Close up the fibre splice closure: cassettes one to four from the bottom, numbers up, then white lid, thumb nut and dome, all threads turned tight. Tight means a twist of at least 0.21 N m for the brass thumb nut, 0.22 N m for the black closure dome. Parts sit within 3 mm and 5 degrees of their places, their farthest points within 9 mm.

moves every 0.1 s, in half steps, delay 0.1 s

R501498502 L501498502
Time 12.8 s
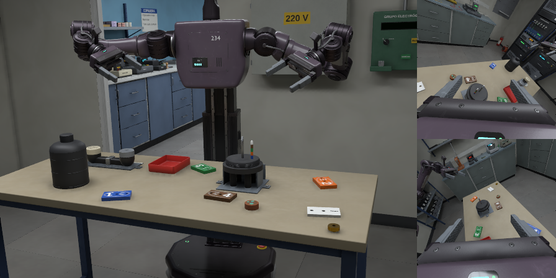C513 R432533639578548459443526422110e372514745 L555540612417543464448465578110e626538706

B502504497
B506515490
R502500501 L502500501 B512529481
B518540473
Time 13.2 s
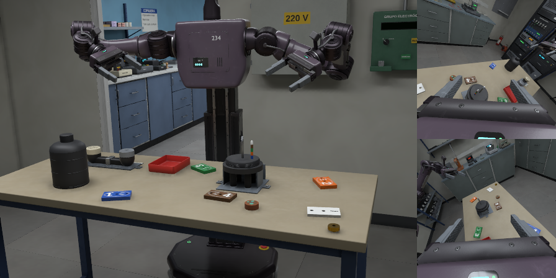C513 R433533639577547457441527424110e378514745 L555540607416543466451466580110e631538698

B522548469
B523551467
B522549467
B519542471
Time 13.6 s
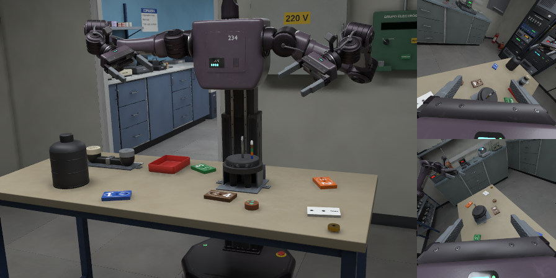C513 R444533630572548450433527430110e397514743 L562541587413542475459465584110e644538671

B515532478
B509520487
hold
hold
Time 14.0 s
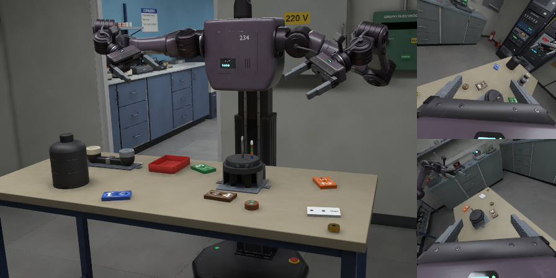C513 R447533627569548446430527434110e406514742 L563541578412542479463465586110e649538659

B500500500
E511498
E533495
E554492
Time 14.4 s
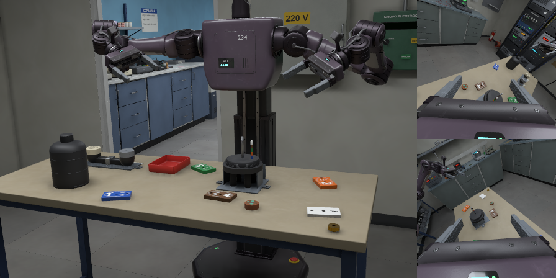C513 R446533628570548446430527433110e406514742 L562540579412543479463465586110e649538659

E560491
E544494
hold
hold
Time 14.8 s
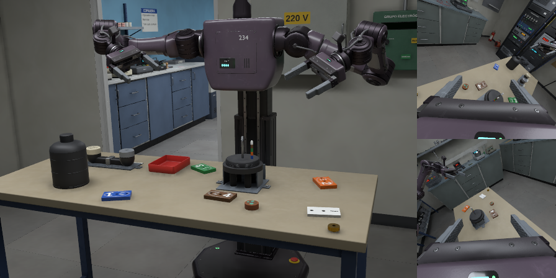C513 R447533627570548446430526433110e406514742 L562540579412542479463465586110e649538659

hold
hold
hold
hold
R495514495502504502500 L505510507501494496464
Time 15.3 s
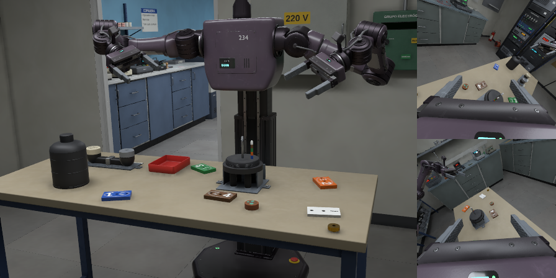C513 R447533627570548446430527433110e406514742 L562540578412543479463465586110e649538659

R491530485505508505500 L512524512505486491500
R487550474508514509500 L518542519506476489500
R481566463510518512500 L525556524507468484500
R473584452515522516500 L534574531512460478500e503524560
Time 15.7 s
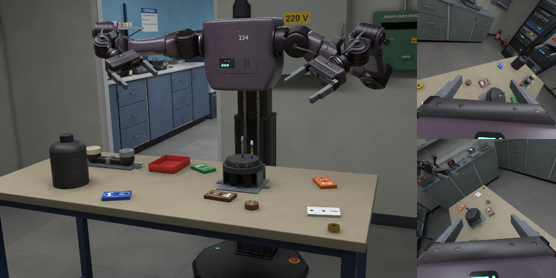C513 R444542622563554443424526441110e405517737 L565548581419549469449465579109e648546666

R468598445518526519500 L541586535516454473500e512500569
R466604443518528521500 L544592541517452471500e513492565
R466606443518528521500 L546594543519450470500e509492551
R468606443518528523500 L548594544521450470500
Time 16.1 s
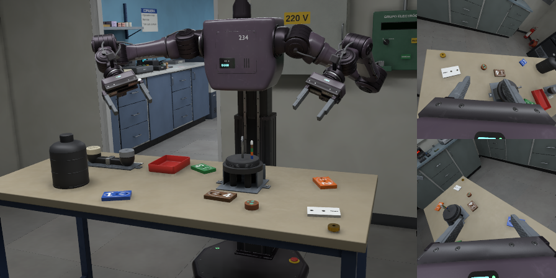C513 R437563610543569441411521459110e405523723 L574567589445569452419471551074e650547681

R467606441518526523500 L549596546523452470500
R466604443520524521500 L549594546523456471500
R469598449518524521500 L545588545523458471500
R474582458516520520500 L538578542520464476500
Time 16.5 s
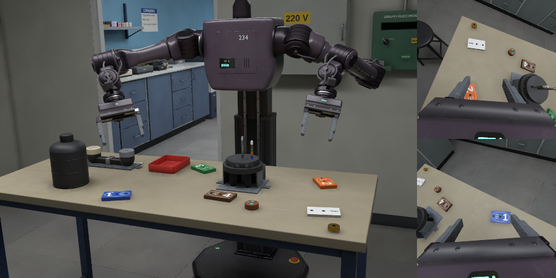C513 R430587597520582447403511479110e409530706 L585588599480585452402485515074e652541680

R480570467513514514500 L532566533517472483500
R484560476508510511500 L525558528514480487500
R487554484506508509500 L518552523510486490500
R492544491505506505500 L511542516507490493500e504474463
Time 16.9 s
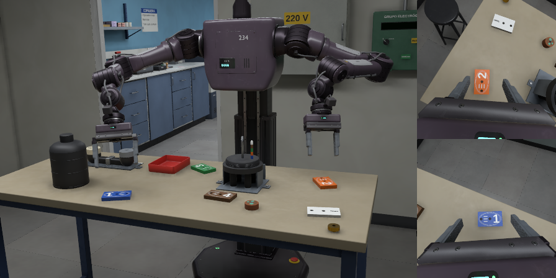C513 R425603590507588453401502489110e414534696 L591603605500592461400498494074e654536672

R497532496 L505530507e500482476
R498516500 L503516504
L501504504500500500500
R500496502
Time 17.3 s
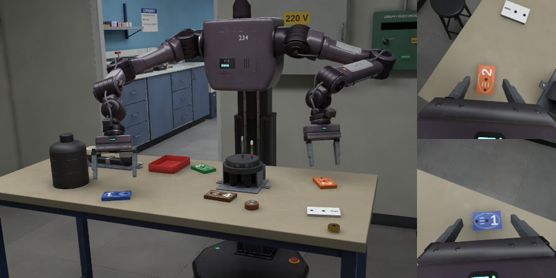C513 R425609589504589455400500491110e415535694 L592609607504593463400500491074e654534670

hold
hold
hold
L501496504
R501496504
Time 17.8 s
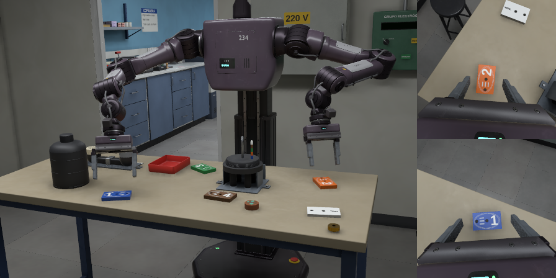C513 R425609589504589454400500491110e415535694 L592609606504593463400501491074e654534670

hold
hold
hold
R500512502
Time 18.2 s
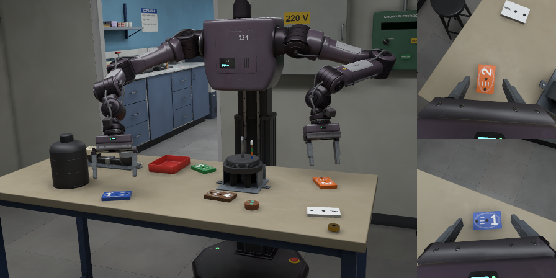C513 R425609589504589454400500491110e415535694 L592608607504593463400500491074e654534670

R500526502
R500540502500502500500
R500548502
R500546502
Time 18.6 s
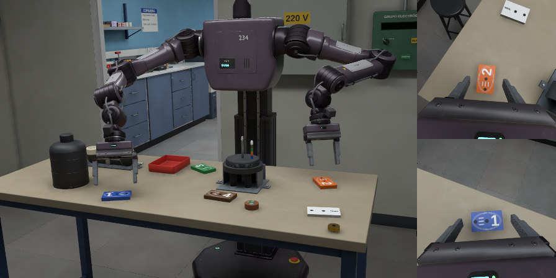C513 R425617589504589455400500492110e417538693 L592608607504593463400500491074e654534670

R502536500
R502526502
R499516504
hold
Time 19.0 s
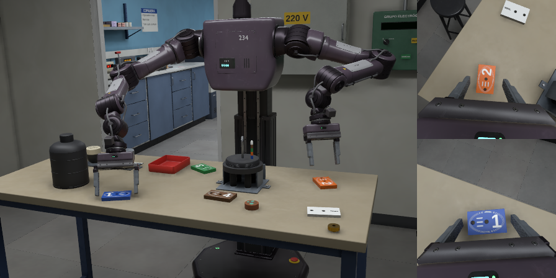C513 R425623589504589455400500492110e418541693 L592608607504593463400500491074e654534670

R500502502
R500500502500500502460
R500498502500500502460
R500498502500500500460
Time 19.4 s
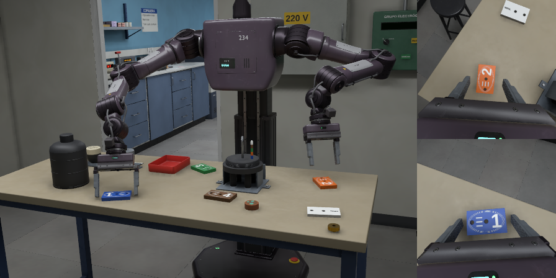C513 R425624589503589455400500492110e418541692 L592608607504593463400500491074e654534670

R500498502
hold
R500498502498500500460
R500498502498500500460
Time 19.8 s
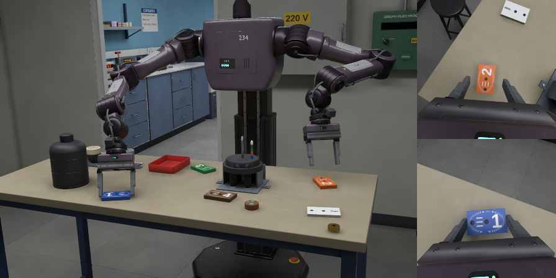C513 R425624588503589454400500492087e418541693 L592608607504593463400500491074e654534670

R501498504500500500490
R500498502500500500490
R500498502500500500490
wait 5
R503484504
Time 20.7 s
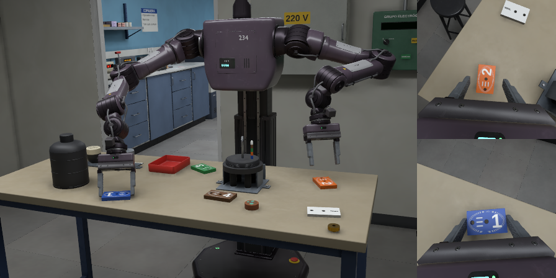C513 R425624589503589454400500492087e418541693 L592608607504593463400500491074e654534670

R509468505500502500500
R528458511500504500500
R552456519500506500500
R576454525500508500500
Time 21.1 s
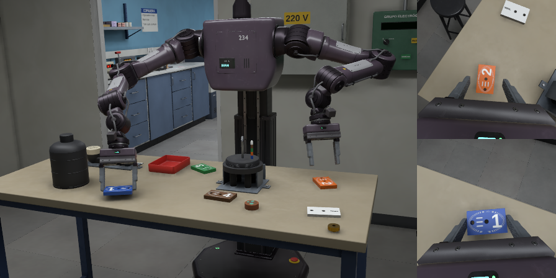C513 R430617590502589454400500494088e416539695 L592608607504593463400500491074e654534670

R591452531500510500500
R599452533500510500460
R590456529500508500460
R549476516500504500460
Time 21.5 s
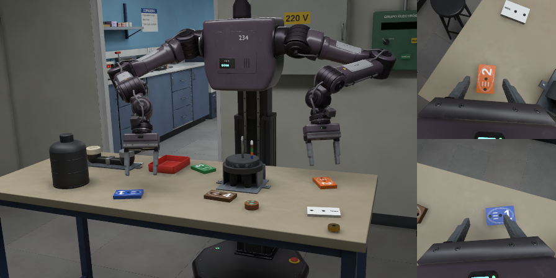C513 R450606596499589454400499501077e416539695 L592608607504593463400500491074e654534670

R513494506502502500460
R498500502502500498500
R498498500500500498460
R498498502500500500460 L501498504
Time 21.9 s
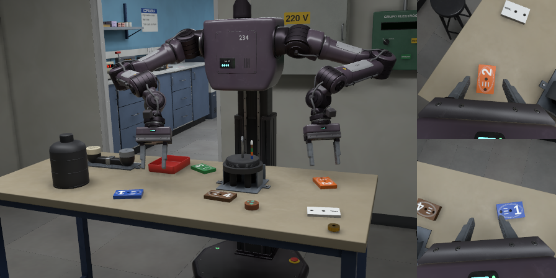C513 R453605597499589455400500503040e417539694 L592608607504593463400500491074e654533670

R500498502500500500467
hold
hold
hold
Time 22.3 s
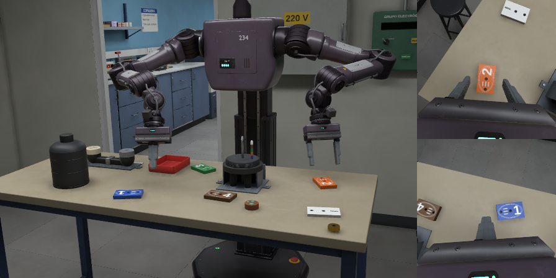C513 R454605597498589455400500503000e417539694 L592608607504593463400500491074e654534670

hold
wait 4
R494498501500508500540
R490498500500516500540
R487496496500526500540
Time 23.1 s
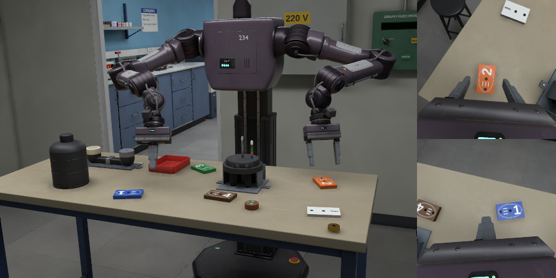C513 R453605597497589455400500507000e417540693 L592608607504593463400500491074e654534670

R481496495500536500540
R475496494500548500540
R471496495500556500540
R472496493500558500540
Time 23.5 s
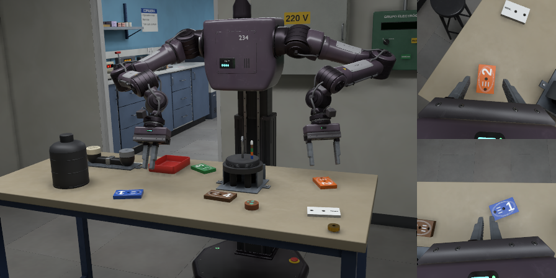C513 R448604596483589458407500537027e421541688 L592608607504593463400500491074e654534670

R471498495500558500540
R471498495500560500500e535482445
R471498497500562500500e532458440
R473498497500560500500e534442437
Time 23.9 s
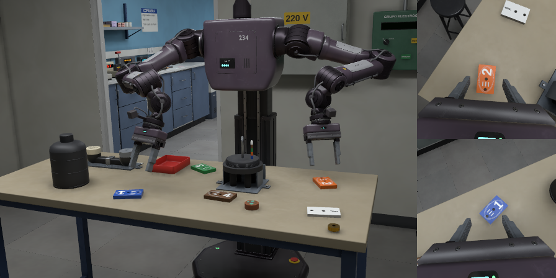C513 R442604594467589470433500574074e428537677 L592608607504593463400500491074e654534670

R475502496502560500500e540430436
R473502497500560500500e548432439
R473502499500556500500e554450448
R478506500500548500500e555472458
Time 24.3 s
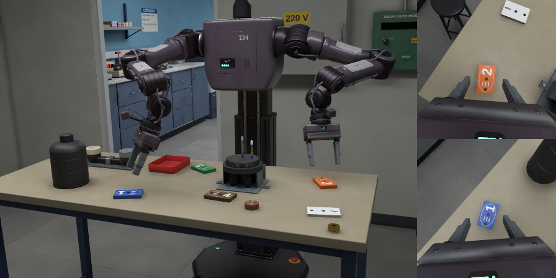C513 R436605592457589488472500596074e437523664 L592609607504593463400500491074e654534670

R484510499500540500500e553488468
R490514502500526500500e541500479
R494516503500514500500e532506484
R496512503
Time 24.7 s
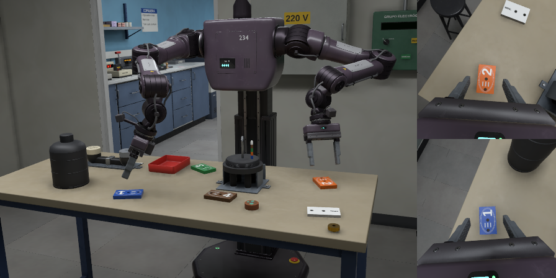C513 R433607592455589499498500600074e446522659 L592609607504593463400500491074e654534670

hold
hold
hold
hold
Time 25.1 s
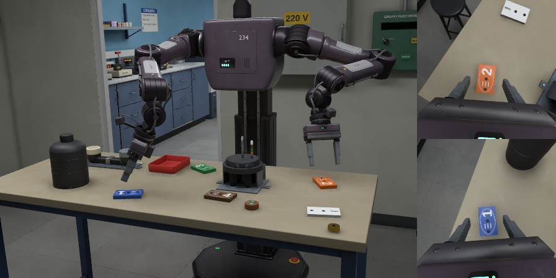C513 R433609592455589500499500600074e446523659 L592608607504593463400500491074e654534670

hold
R499500504
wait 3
R498496502500492500534
R498494502500480500500e481482507
R496494503500472500500
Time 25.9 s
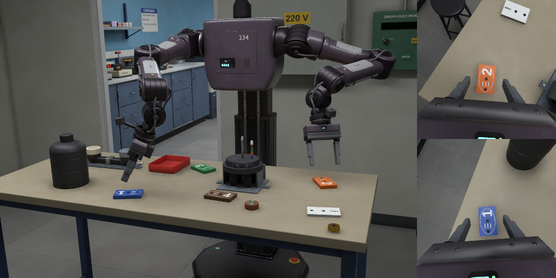C513 R433608592455589498495500600074e444521660 L592609607504593463400500491074e654534670

R496494503500464500500
R498494502498454500500
R498492500498446500500
R498492500500442498500
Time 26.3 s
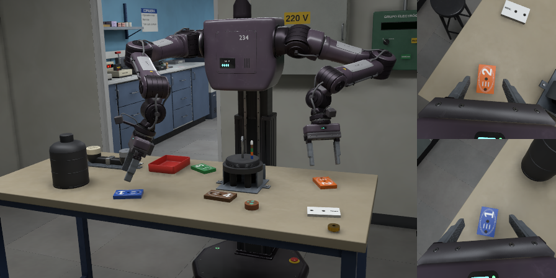C513 R432607591458589484464500593108e433517666 L592608607504593463400500491074e654534670

R500492502500440498500
R500492500500440500500
R500492500500440500500
R500494502500438500500
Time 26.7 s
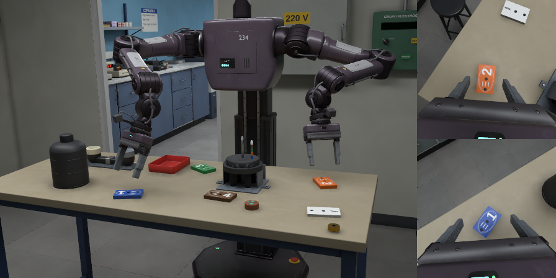C513 R432606591469589467427500568108e422513676 L592608607504593463400500491074e654534670

R501496504500438500500
R503498504500440500500
R503500504500444498500
R501504504500450498500
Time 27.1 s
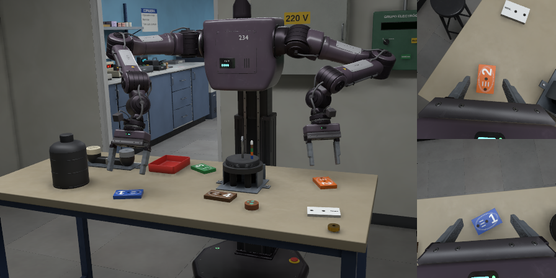C513 R433606591487590457404500528108e416511685 L592608607504593463400500491074e654534670

R501506504498460500500
R501510504498472500500
R501514504500484500500
R500510502
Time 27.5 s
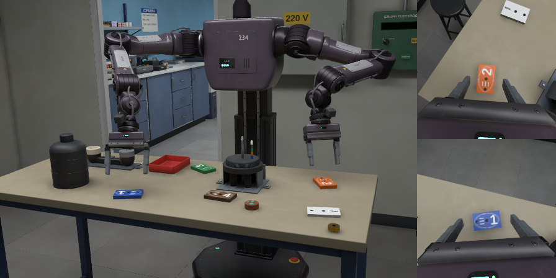C513 R433608592500589455400500501108e414511687 L592608607504593463400500491074e654534670

hold
hold
hold
R499512504
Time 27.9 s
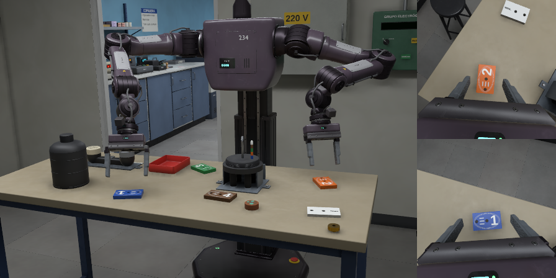C513 R433609591500589455400500500108e414511687 L592608607504593463400500491074e654534670

R499526504
R500540502
R500548500
R500546502
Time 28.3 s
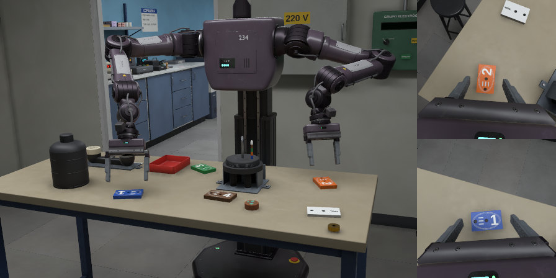C513 R433615592500590455400500500108e416516685 L592608607504593463400500491074e654534670

R500534502
R500524502e510510486
R501516504
R500506502
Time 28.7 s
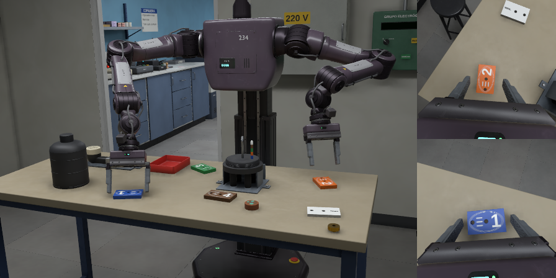C513 R434623592500590455400500500108e417518683 L592608607504593463400500491074e654534670

hold
hold
R498498502500500500460
R498498502500500500460
R500498502500498500460
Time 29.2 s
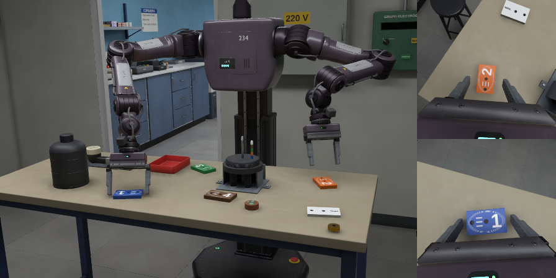C513 R433624592500590455400500500108e417519683 L592608607504593463400500491074e654534670

hold
R500498502500500500460
R498500502500500500460
R498500502500500500490
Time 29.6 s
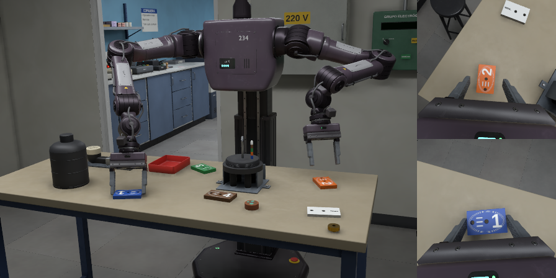C513 R433624591500590455400500499087e417519683 L592608607504593463400500491074e654534670

R501500504500500500490
R501500504500500500490
hold
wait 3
R500486502
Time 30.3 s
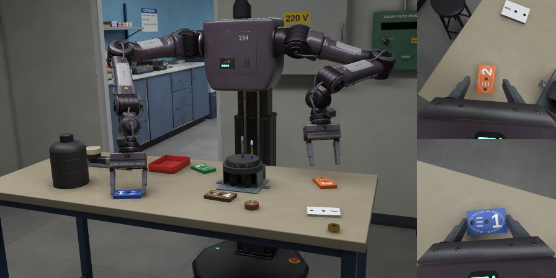C513 R434624592500590455400500499087e417519683 L592608607504593463400500491074e654534670

R507472505500502500500
R526460510
R546454516500504500500
R567452521500506500500
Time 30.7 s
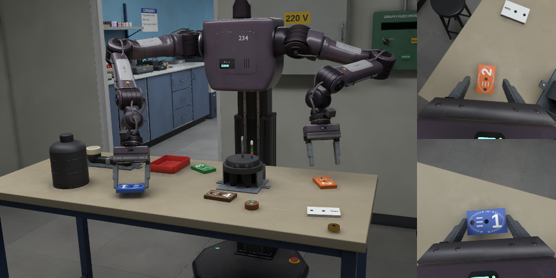C513 R439616593499590455400500501087e416515685 L592608607504593463400500491074e654534670

R582452526500508500500
R590450529500508500500
R595448530500508500500
R597448532500508500500e525474467
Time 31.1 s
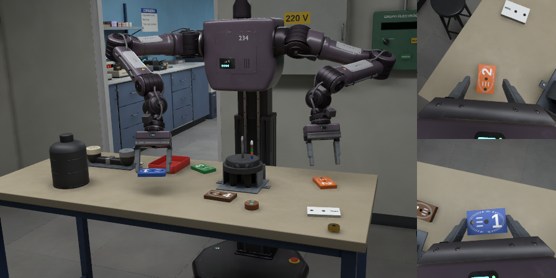C513 R461604600496589455400500508087e417511683 L592608607504593463400500491074e654534670

R597446532500510500500e532476460
R597446534500510500500e537482457
R597448534500508498500e546480449
R595448532502508500500
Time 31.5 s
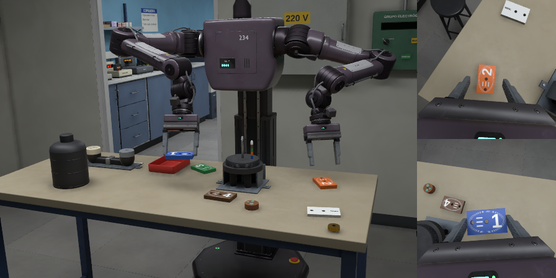C513 R480594606494589455401500514087e425506673 L592609607504593463400500491074e654534670

R595446530502510500500
R595450532500510498500e580448447
R591452531500508500500e588416458
R576458527500506500500e589418472
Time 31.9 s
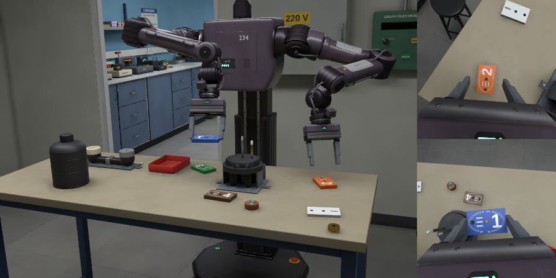C513 R501582612491589456402500521087e442494662 L592608607504593463400500491074e654534670

R561466524500506500500e574434485
R542476517502506500500e556450494
R526484510e536472498
R511492506
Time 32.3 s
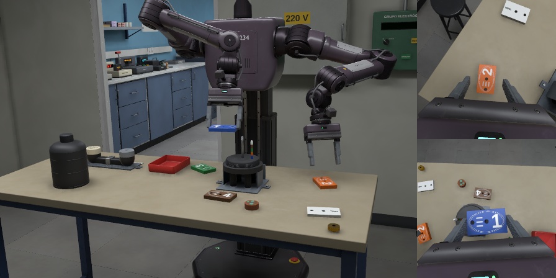C513 R512577616489590457403500524087e455482660 L592609607504593463400500491074e654534669

R503496504
hold
hold
R510498498498504498500
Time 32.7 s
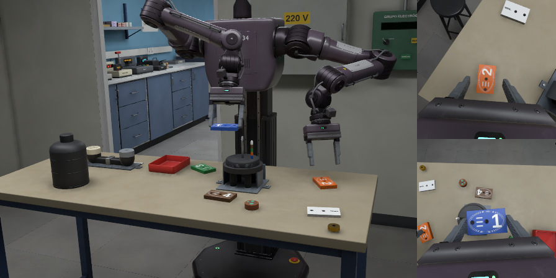C513 R512577616489590457403500524087e456482660 L592608607504593463400500491074e654534669

R521500492498508498500
R534502488500510500500e552494487
R544504484500512500500e571486487
R542504484498512500500e565496489
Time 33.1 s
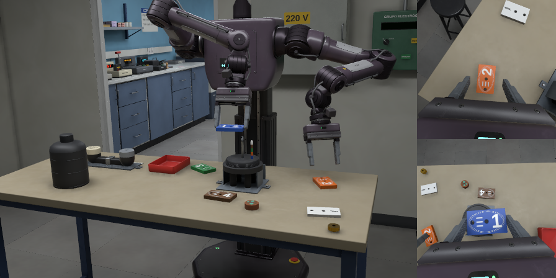C513 R519577613486590458405500532087e466481658 L592608607504593463400500491074e654533670

R535508490498512500500e551510489
R523512494500508498500e535514490
R511514496500504498500
R504508499
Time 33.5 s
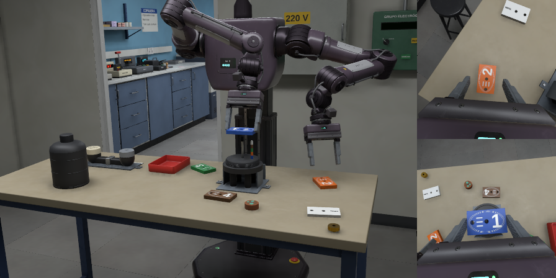C513 R525580610484590458407501538087e474483656 L592608607504593463400500491074e654533669

hold
hold
hold
R498500502
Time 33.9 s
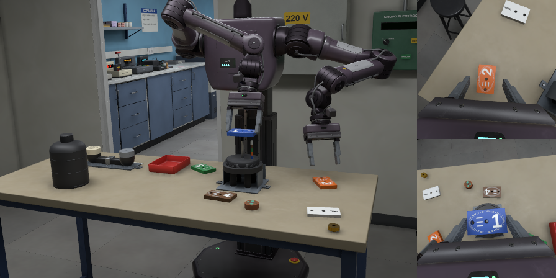C513 R525580610484589458407501538087e474483656 L592608607504593463400500491074e654533670

R496502503500500502500
R496504503
R499506504
R499510504
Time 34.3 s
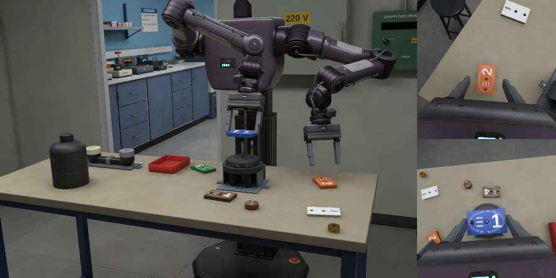C513 R525582610483589459407500538087e475484656 L592608607504593463400500491074e654533669

R498510502
R498510502
R500510502
R500510502
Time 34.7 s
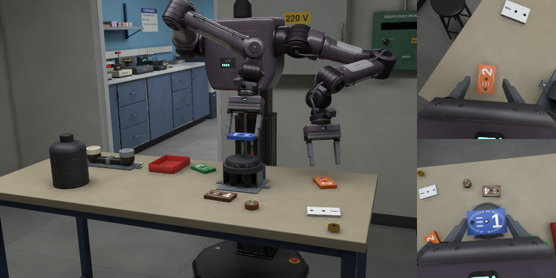C513 R525584610483589459407500538087e475485655 L592608607504593463400500491074e654533669

R498508502
R499508504
R499510504
R499508504
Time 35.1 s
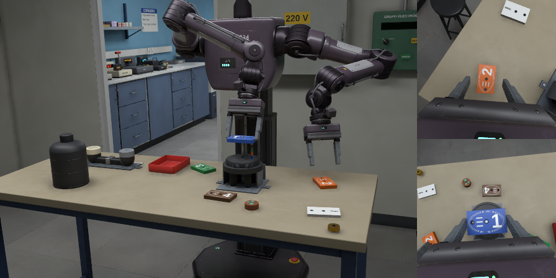C513 R525587610483589459407500538087e476487654 L592608607504593463400500491074e654533669

hold
hold
R498500502
R498510502
R500522502
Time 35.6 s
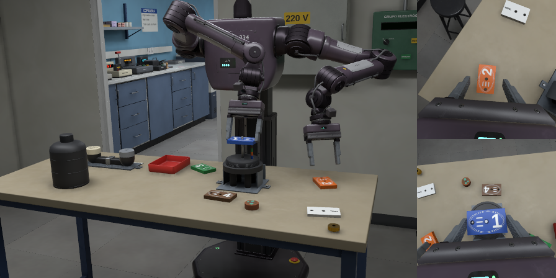C513 R525588610483589459407500538087e476488654 L592608607504593463400500491074e654533670

R500532502
R498538502
R498536502e503534491
R498530502e494540491
